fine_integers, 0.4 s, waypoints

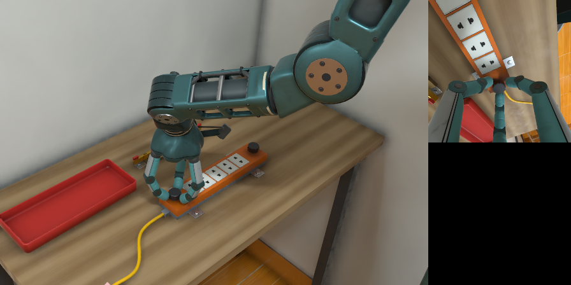R 396 111 47, -7 8 -99, -62 77 11, 27, tips 0 -23 151, 19 11 152, -18 11 152. Base. Camera -174 577 733, 57 -56 -61, -67 -74 5
39555,11148,4699,10318,-29202,-1588,2695,0,-2293,15147,1851,1068,15151,-1821,1051,15174,0,0,0

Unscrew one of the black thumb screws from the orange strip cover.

39601,11235,4728,-4431,-31173,-1696,3025,0,-2290,15249,2076,1183,15269,-2009,1202,15275,9,0,2
